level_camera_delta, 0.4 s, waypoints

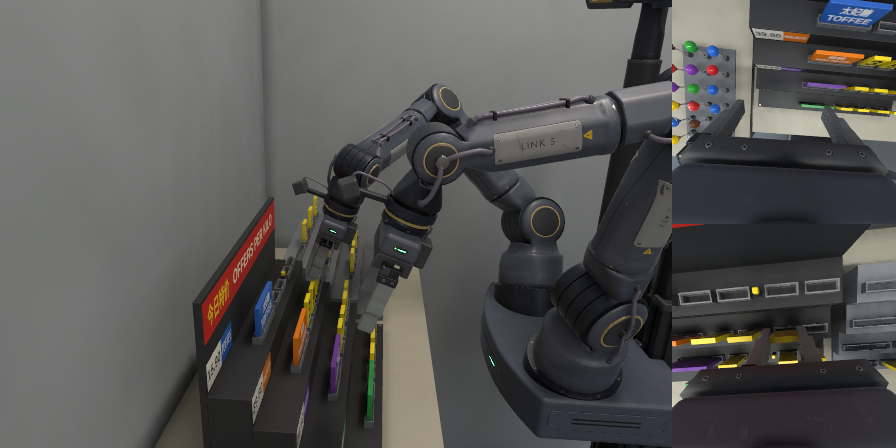R -33 439 997, -34 94 3, 8 0 100, 35. L 51 346 673, -34 94 3, 9 0 100, 107. Base. Camera 620, 1 33 94, 100 -2 0

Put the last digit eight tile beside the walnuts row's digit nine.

R498511501500500500492 L500500500 B500500500
